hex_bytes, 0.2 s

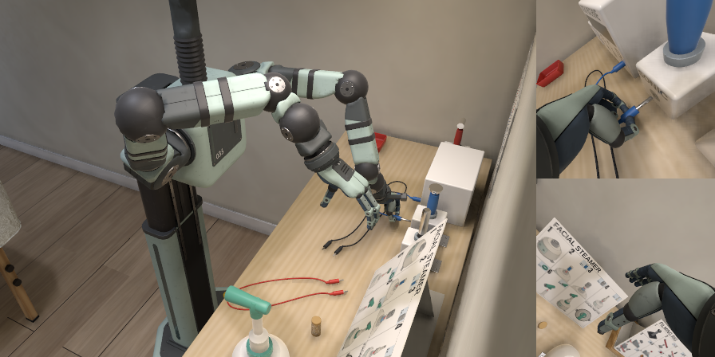R 128 622 697, 0 100 0, 88 0 -47, 81, tips 13 -10 103, 18 89 104, 3 90 105, -11 90 102. L 353 1042 1119, 22 93 -29, -46 -17 -87, 2, tips 15 -28 90, 16 -48 92, 6 -38 53, -8 -36 47. Base. Camera 1073, -2 61 79, 100 4 0

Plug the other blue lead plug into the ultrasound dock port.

8008008008008008000008008008008008008008008008008008008008357FD80F800800800FF4800800800800800800800800800800800800800800800
